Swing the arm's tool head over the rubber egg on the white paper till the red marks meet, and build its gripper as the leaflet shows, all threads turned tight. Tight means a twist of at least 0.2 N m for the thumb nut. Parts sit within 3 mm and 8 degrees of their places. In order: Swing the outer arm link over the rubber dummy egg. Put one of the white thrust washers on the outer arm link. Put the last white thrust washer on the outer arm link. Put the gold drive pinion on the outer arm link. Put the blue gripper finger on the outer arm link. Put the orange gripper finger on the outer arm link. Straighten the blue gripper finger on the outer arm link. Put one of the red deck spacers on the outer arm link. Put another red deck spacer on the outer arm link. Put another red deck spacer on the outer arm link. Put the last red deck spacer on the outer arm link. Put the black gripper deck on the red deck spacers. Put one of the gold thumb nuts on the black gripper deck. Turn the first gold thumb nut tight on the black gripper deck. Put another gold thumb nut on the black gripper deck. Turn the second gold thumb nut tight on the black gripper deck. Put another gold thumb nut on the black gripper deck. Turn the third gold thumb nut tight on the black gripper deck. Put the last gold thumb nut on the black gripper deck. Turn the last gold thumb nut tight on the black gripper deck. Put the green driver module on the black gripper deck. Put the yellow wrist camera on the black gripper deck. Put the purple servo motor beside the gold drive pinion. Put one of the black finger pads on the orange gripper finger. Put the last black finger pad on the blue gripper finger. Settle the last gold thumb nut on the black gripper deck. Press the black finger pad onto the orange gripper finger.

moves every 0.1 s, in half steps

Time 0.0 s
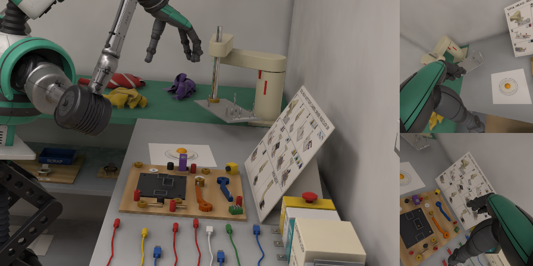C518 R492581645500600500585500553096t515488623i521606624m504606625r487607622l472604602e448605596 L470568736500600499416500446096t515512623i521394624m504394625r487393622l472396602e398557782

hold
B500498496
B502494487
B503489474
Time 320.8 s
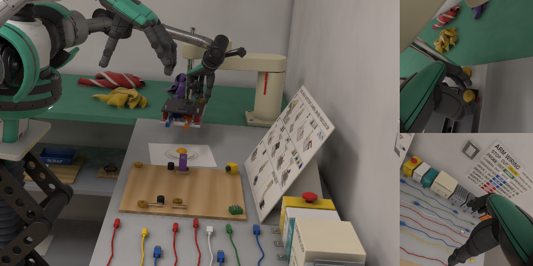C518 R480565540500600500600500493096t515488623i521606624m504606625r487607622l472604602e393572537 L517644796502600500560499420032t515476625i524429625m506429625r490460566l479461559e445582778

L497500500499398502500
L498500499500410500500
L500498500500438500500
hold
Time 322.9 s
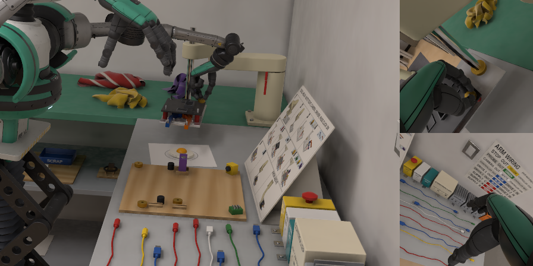C518 R480565540500600500600500493096t515488623i521606624m504606625r487607622l472604602e393572537 L516643796502600500588498452007t518463623i523443624m506438625r490460561l479460555e456585768

L499506502499526502500t500479491i498508497m499511495l500500498
L499506502500522503500t500478490m500511495r500499497l500500498
L500506500502518501500
L500508500500518500500t499480491i499507497m500510495l500499498
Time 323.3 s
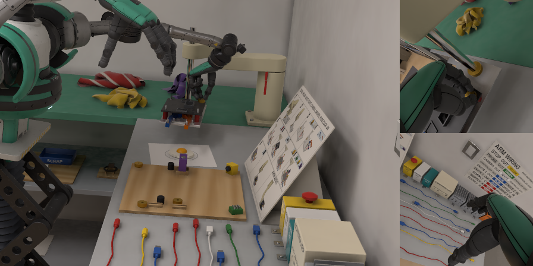C518 R480565540500600500600500493096t515488623i521606624m504606625r487607622l472604602e393572537 L516643796502600500580499439007t520463623i523443624m506439625r490459558l479460553e453584771

L500508503500518500500t498481492m500509495r500499498
L500506503499518502500t497482493i499507498m500509496
L500506503499518502500r499499499l500499499
L500506503500518500500
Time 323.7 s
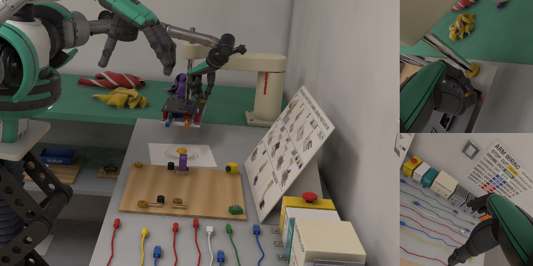C518 R480565540500600500600500493096t515488623i521606624m504606625r487607622l472604602e393572537 L516643796501600500571499430007t522463623i523443624m505439625r490458556l478458551e450583774

L500508503500516500500
L502508501500510500500t495483493i500506497m500507496r500499499
L502508501500508500500t495484494i500505498m500507497
L502508501499508502500t494485494
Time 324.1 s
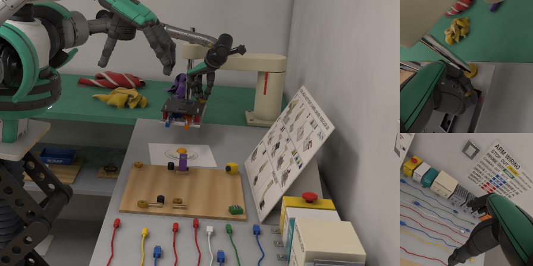C518 R480565540500600500600500493096t515488623i521606624m504606625r487607622l472604602e393572537 L516643796502600500566499425007t523463623i523442624m505439625r490457556l478458551e448583775

L500508503499506502500t495484494i499506498r500499500
L500508503500506500500t495483493m501508496
L500508503500510500500i499507498
L502508501499514502500
